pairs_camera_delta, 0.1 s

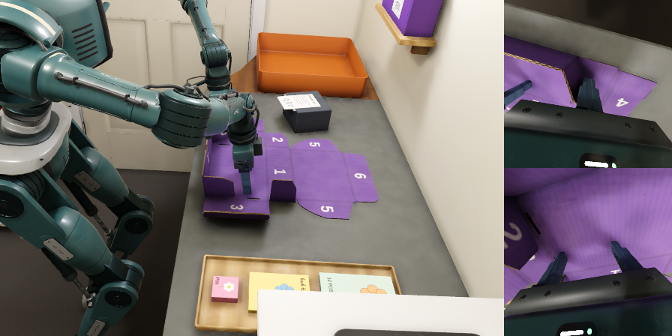R -11 25 1147, 9 79 61, 1 -61 79, 82. L -79 -113 1285, 9 88 46, 1 -47 89, 0. Base. Camera 738, 7 -79 -61

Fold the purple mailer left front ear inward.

R: position x=-2 y=+15 z=+11 rotation rx=+1.1 ry=-0.3 rz=+0.2 grip=-1 | L: position x=+12 y=+19 z=-23 rotation rx=-0.3 ry=-0.9 rz=+1.5 grip=+1 | base forward=+0 left=+0 turn_left=+0.0
